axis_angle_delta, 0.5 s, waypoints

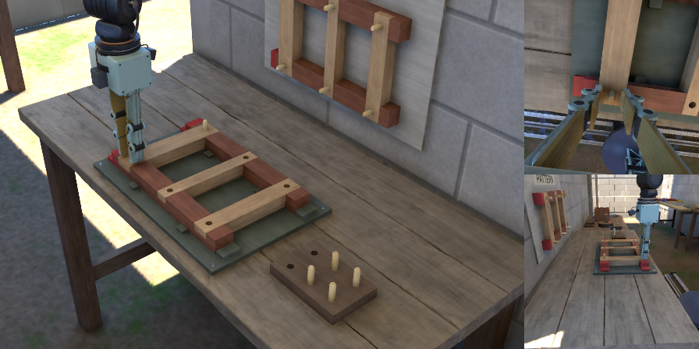R 660 262 876, 0 0 -100, 0 -100 0, 34. Camera 74 -920 1693, 52 64 -57, 78 -63 0

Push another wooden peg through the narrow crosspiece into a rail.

position: 0.3 -1.1 4.9; rotation: -0.33 -0.88 -0.35 0.1
